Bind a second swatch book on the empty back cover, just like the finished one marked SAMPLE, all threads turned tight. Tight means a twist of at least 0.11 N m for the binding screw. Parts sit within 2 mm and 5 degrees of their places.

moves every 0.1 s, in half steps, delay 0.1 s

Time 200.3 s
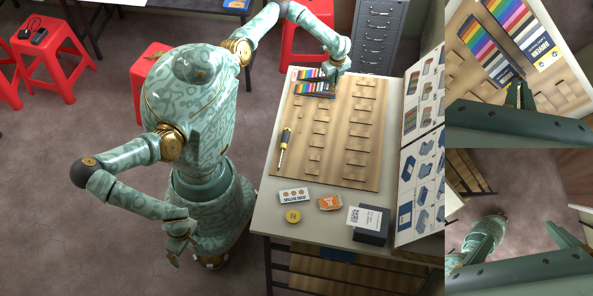C554 R433871416500600501448501414110e371794444 L578908616500600500599500515008e523836661

L501502502500616500500
L501502502500616500500
L501502502500618500500
L501502502500618500500
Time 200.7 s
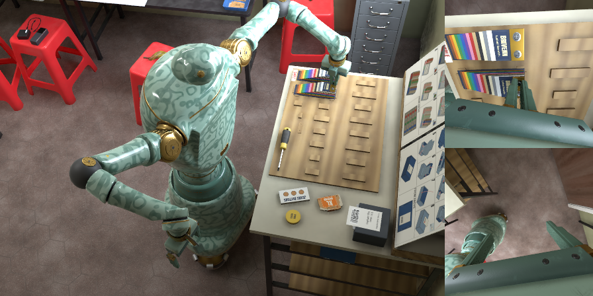C554 R433871416500600501448501414110e371794444 L578908616500600500574500433008e524836661

L500502500499618498500
L500502500499618498500
L501502502500616500500
L500502500500616500500
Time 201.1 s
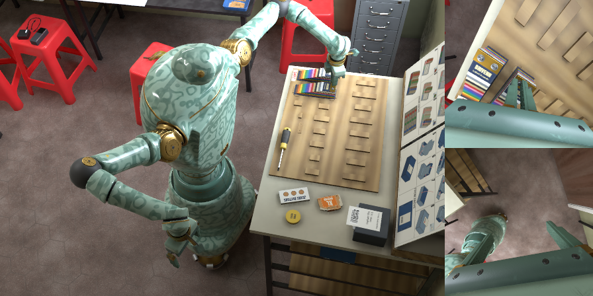C554 R433871416500600501448501414110e371794444 L578908616500600500494500400008e523836661

L500502500500618500500
L500502500498616501500
L500502500498590501500
L500502500500544500500
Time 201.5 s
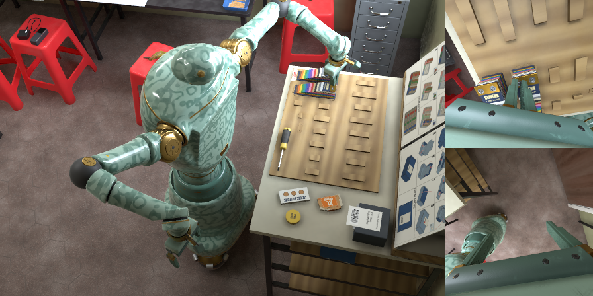C554 R433871416500600501448501414110e371794444 L578908616500600500421500439008e524836661

L500502500500512500500
hold
hold
L500502500500498500508
